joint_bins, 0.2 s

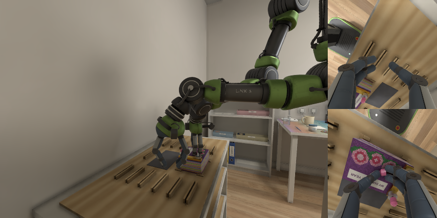R joints -49 18 61 -38 -93 -71, 439 82 83, 0 0 -100, -52 85 0, 9, tips 0 -13 146, 12 14 147, -12 12 147. L joints 11 -11 104 -13 -56 -159, 447 316 131, -1 0 -100, 88 48 -1, 28, tips 0 23 146, 12 -22 147, -12 -22 147. Torso joints 806. Base. Camera 241 731 357, 48 -87 -11, -88 -48 -3

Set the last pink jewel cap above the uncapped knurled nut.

128 126 135 128 124 125 0 128 128 128 128 128 128 128 128 128 128 128 128 128 128 128 56 128 128 128 128 128 128 128 128 128 128 128 128 128
